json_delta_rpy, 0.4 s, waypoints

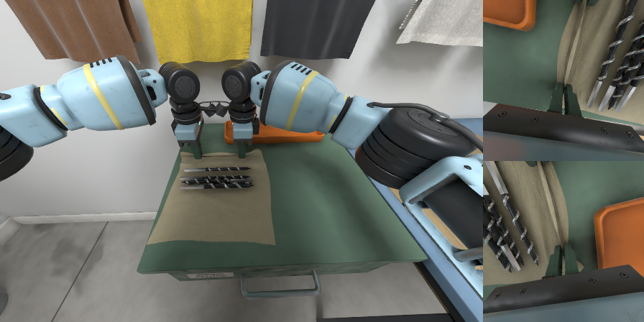R 614 -2 816, -1 0 -100, 100 3 -1, 7. L 609 133 817, 0 -1 -100, -100 -1 0, 6. Base. Head 0 45. Camera 242 0 1152, 71 0 -71, 0 -100 0

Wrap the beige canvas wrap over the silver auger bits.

{"right": {"position": {"x": -8.9, "y": -0.5, "z": 18.4}, "rotation": {"roll": -0.3, "pitch": -2.7, "yaw": 0.0}}, "left": {"position": {"x": -9.0, "y": -0.1, "z": 19.2}, "rotation": {"roll": 0.1, "pitch": -2.3, "yaw": 0.0}}, "head": {"pan": -0.1, "tilt": -0.2}}
